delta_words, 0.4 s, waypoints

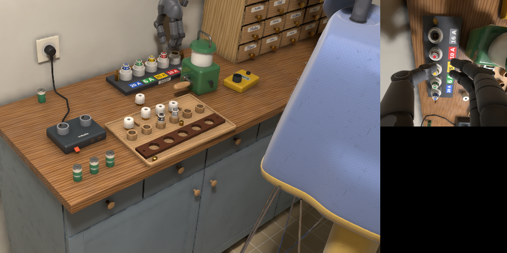R -10 817 1720, -1 100 0, 65 0 -76, 28, tips 0 -26 176, 15 25 178, -15 25 178. Camera 1817, 5 57 82, 100 -9 0

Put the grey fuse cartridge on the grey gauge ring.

R right 4 down 9 near 160 tipaway 0 close 1t500500500i500499500m500500500
